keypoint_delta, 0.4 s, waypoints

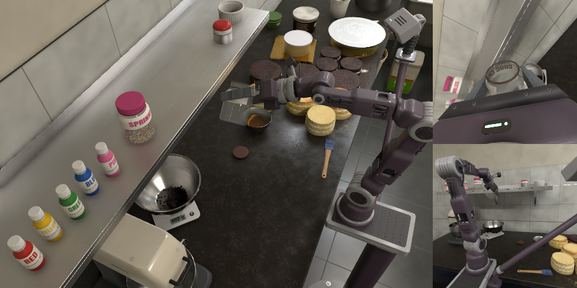R 3 698 783, -88 38 28, 48 71 52, 79. Camera 2071, -5 75 66, 100 6 0

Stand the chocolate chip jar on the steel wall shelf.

R498419526506524501505472533
